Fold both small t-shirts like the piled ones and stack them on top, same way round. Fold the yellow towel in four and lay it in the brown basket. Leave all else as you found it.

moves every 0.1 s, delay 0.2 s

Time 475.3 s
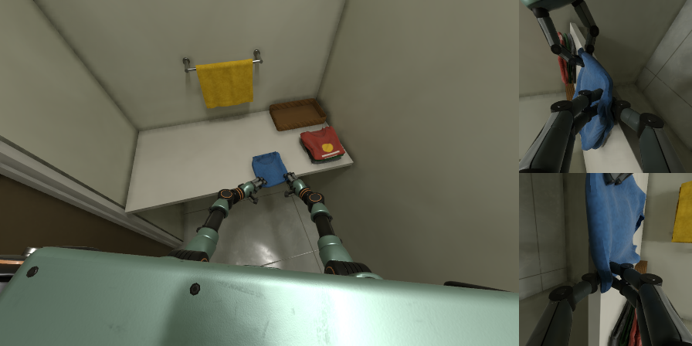C557 R537694368464546581481411542002t500491646i512510647m488509647e554628251 L504694360569544558466590472003t500511646i512490648m488490648e451628259 E505557

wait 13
R500494502501501500500 L499494502
R500487505 L499487505
R499479509502502501500 L499480508500501499500
R499474511503502501500 L500475511
R499472512504503501500 L499472513501501499500
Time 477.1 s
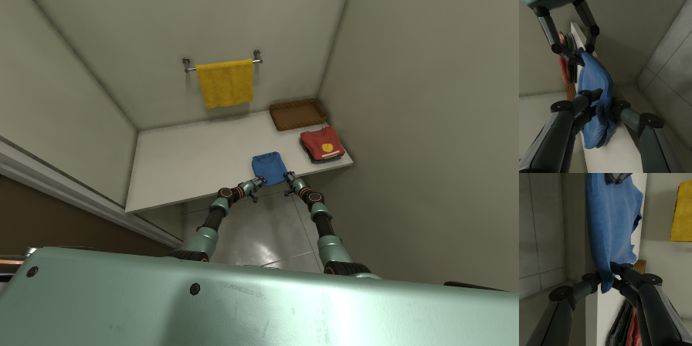C557 R537692368465546582482411542002t500491646i512510647m488509647e554628250 L504692361569544558466590472003t500511646i512490648m488491648e451628258 E505557

R499472512504503501500 L499471513501502499500
R499473512504503501500 L499472513
R500473513504502501500 L500473513501501499500
R501473514504502501500 L501474514501501499500
